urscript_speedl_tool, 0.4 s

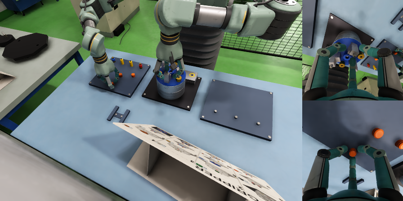R -262 571 563, 0 100 0, 97 0 -25, 29, tips 0 -23 147, 19 12 147, -20 11 147. L 23 440 465, -5 100 3, -83 -2 -56, 39, tips 0 27 146, 23 -13 146, -24 -14 147. Base. Camera 590, -8 79 60, 99 10 0

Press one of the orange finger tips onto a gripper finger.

speedl(in_tool([0.000, 0.000, 0.000, 0.00, 0.00, 0.00]), a=5) # right
rq_move(201) # right
set_thumb([0.000, 0.000, 0.000]) # right
set_index([0.000, 0.000, 0.000]) # right
set_middle([0.000, 0.000, 0.000]) # right
speedl(in_tool([0.108, -0.159, -0.047, 0.01, 0.03, 0.00]), a=5) # left
rq_move(184) # left
set_thumb([0.000, 0.000, 0.003]) # left
set_index([0.000, 0.000, 0.000]) # left
set_middle([0.000, 0.000, 0.000]) # left
set_base([0.000, 0.000, 0.000])
